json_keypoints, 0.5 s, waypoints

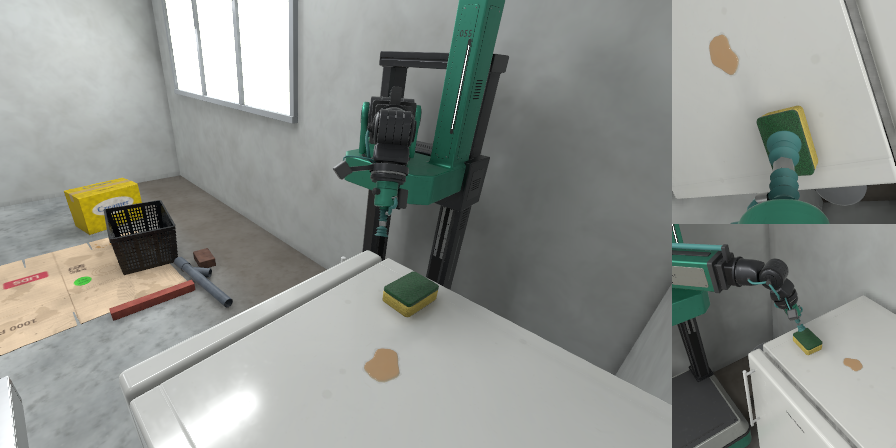R 506 348 128, 35 26 -90, -14 -93 -33, 40. Camera 941 658 407, -64 -63 -44, -72 70 5
{"arm": {"points": [464.4, 316.8, 236.4, 510.6, 376.1, 138.2, 502.1, 320.1, 118.6]}}

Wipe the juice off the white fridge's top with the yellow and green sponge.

{"arm": {"points": [428.4, 368.1, 175.2, 478.4, 435.5, 84.4, 471.8, 381.1, 60.1]}}
